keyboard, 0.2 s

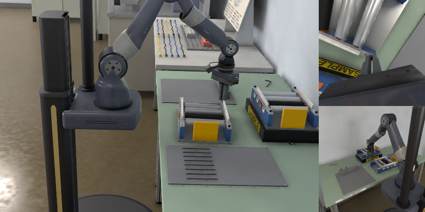R 296 683 1684, 0 100 0, -66 0 75, 8. Base. Camera 756, 2 40 92, 100 -4 0

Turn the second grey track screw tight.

> r1 e15 z15
